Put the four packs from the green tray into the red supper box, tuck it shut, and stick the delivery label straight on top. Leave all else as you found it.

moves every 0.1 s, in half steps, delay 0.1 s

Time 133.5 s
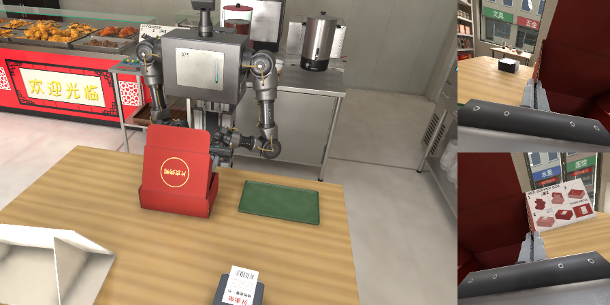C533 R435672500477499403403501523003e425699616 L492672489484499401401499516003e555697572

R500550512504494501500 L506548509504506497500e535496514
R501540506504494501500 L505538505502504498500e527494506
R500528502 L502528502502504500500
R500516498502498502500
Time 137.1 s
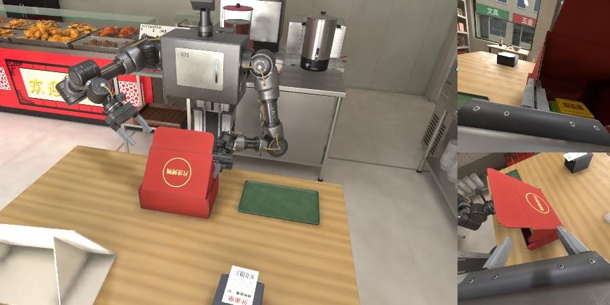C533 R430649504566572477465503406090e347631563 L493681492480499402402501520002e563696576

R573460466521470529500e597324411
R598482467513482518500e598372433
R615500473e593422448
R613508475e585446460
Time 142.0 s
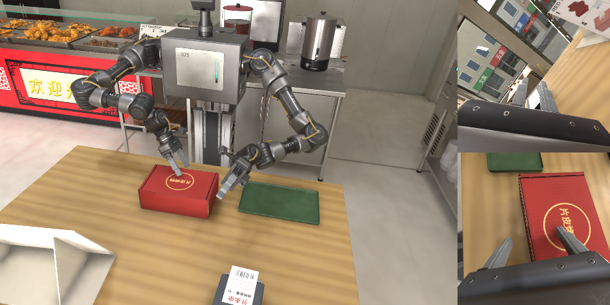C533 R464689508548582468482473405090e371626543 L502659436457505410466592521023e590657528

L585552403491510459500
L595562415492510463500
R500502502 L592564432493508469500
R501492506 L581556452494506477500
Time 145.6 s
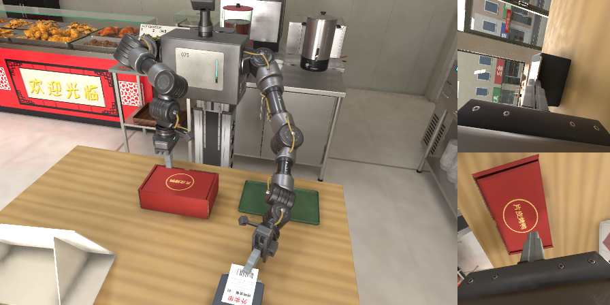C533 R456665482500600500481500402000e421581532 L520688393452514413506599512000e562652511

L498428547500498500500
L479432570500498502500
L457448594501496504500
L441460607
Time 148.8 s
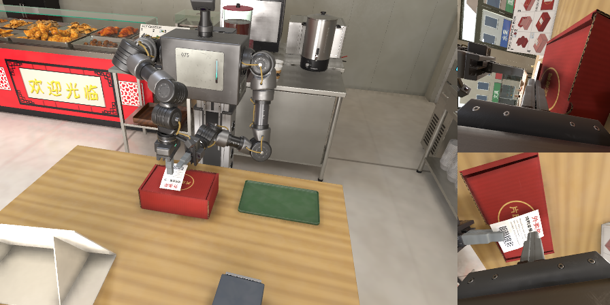C533 R456673481500600497481497402000e420586531 L461677497458513410502599514000e544697566

R500542500 L501526508
R500540500 L501520506
R500538500 L501514504
R500532500 L500508502
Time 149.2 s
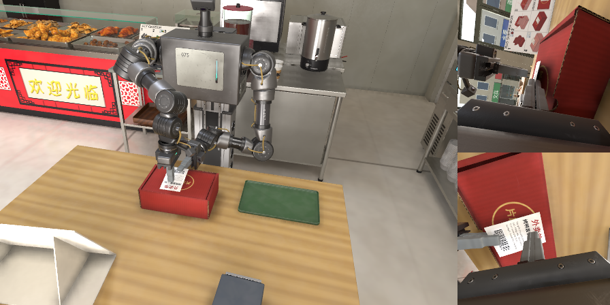C533 R456681481500600497481497402000e420592530 L461682499458513410502599514000e547697568

R500526500 L500506500
R500520500
R500516502
R500510502
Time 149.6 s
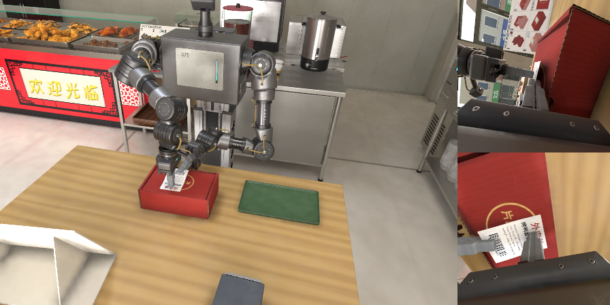C533 R456686481500600497481497402000e420595529 L461684499457513410502599514000e547697568

R500512500 L500500500500500500512
L500498500
L500496502
L500496500
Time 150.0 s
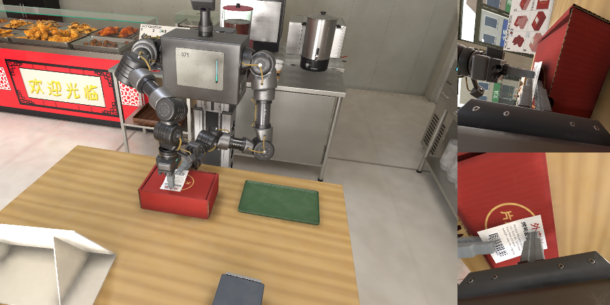C533 R456687481500600497481497402000e420596529 L461683499458513410502599513012e547697568

L500498500
L501498504
L502500512
L504500524
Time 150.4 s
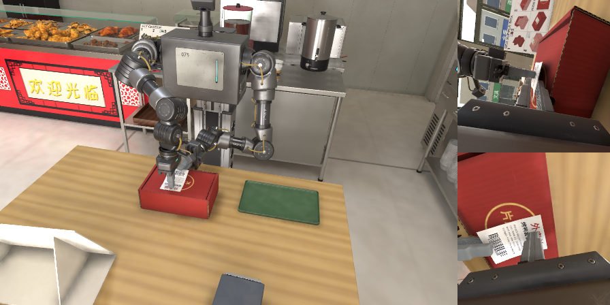C533 R456687481500600497481497402000e421596529 L461683499458513410502599514012e547697568

L506500536e502504526
L510500545e502506538
R500508502 L510498551e502510559
R500500502 L511496557e499512581
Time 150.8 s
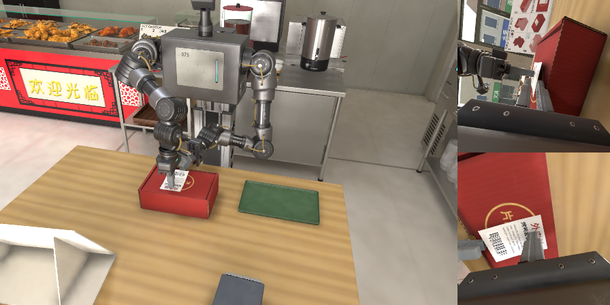C533 R456687481500600497481497402000e421596529 L462683506457513410502599513012e547698573

R500490502500500500528 L512492559500500500508
R502478510 L509486555
R504470522 L508482545500500500514
R508476545 L505480532
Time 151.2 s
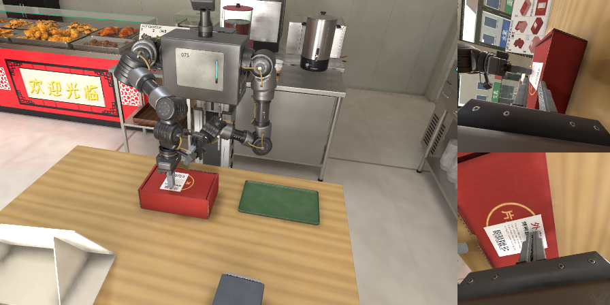C533 R456685482499600496481496402009e420594529 L465681516457514411503599514020e547700587

R510488563 L503480520
R510504559 L501486508
R510514545
R506522523
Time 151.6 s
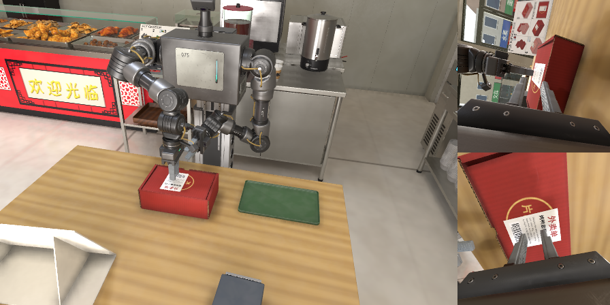C533 R458682492499600496481496402028e413591530 L465678521457514411503599514030e546700592

R501524508
R500524502
R500520500
R500514500
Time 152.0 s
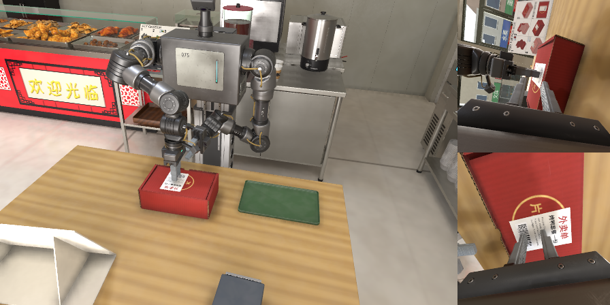C533 R459687495499600497481497402028e412594529 L466678521457514411502599514030e546700592

R500510500
hold
hold
hold
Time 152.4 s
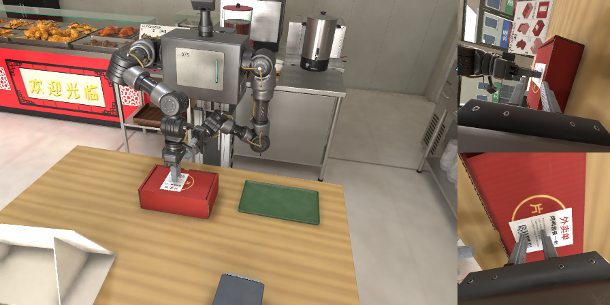C533 R459687495499600496481496402028e413595529 L465678521457514411502599514030e546700592

hold
hold
L498500498
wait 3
R500494500
R500476500502500500508
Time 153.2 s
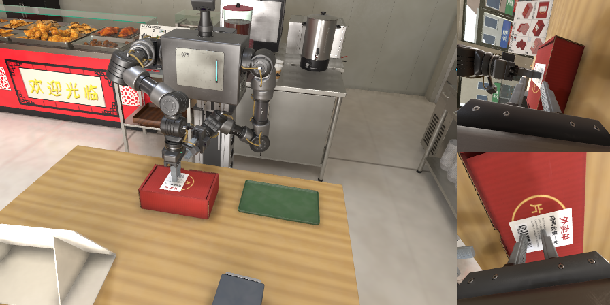C533 R459687495499600496481496402028e413595529 L465678521457514411502599514030e545700592

R500446498e499456506
R498422500500500500515
R500404502
R500402502500500500505e503420518
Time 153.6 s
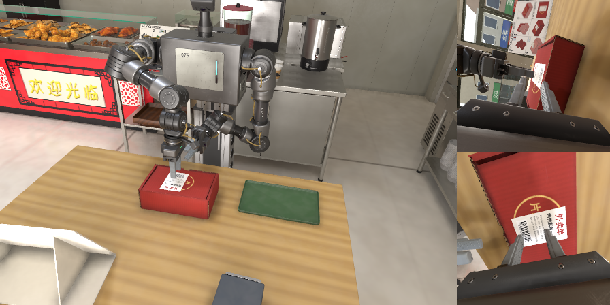C533 R459679494499600496481496402045e412588530 L465678521457514411503599514030e545700592

R500416500e507424519
R500436500
R500466502502500500500
R500484500
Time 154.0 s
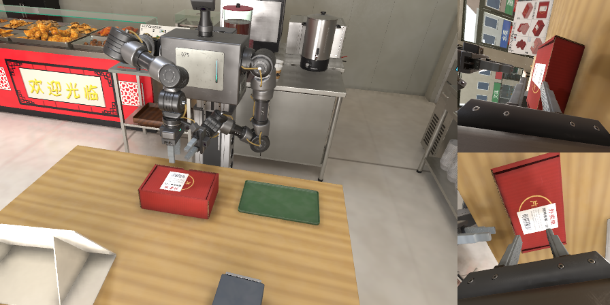C533 R459663495499600496481496402050e412575533 L465678521457514411502599514030e546700592

hold
R500500498
hold
hold
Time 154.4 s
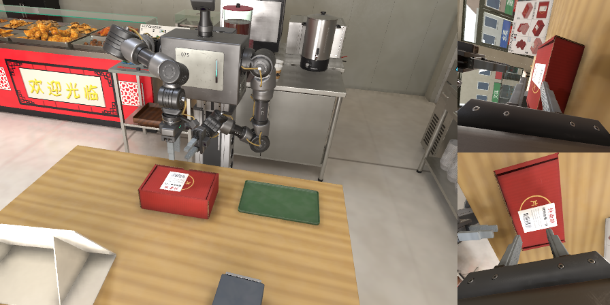C533 R459661495500600497481497402050e413574534 L465678521457514411503599514030e546700592

hold
hold
hold
hold
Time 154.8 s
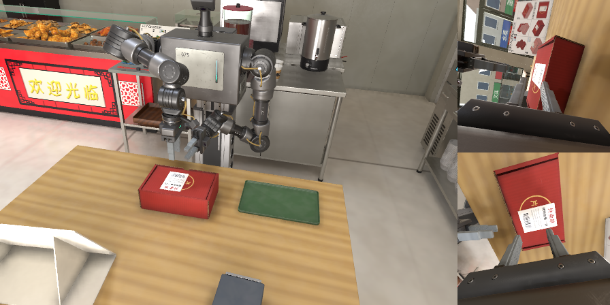C533 R459661495500600497481497402050e413574534 L465678521457514411503599514030e546700592

hold
hold
hold
hold
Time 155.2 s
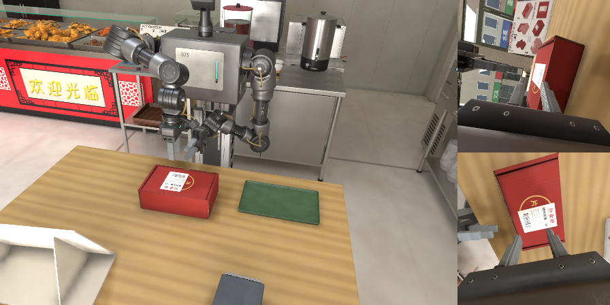C533 R459661495500600497481497402050e413574534 L465678521457514411502599514030e546700592

done
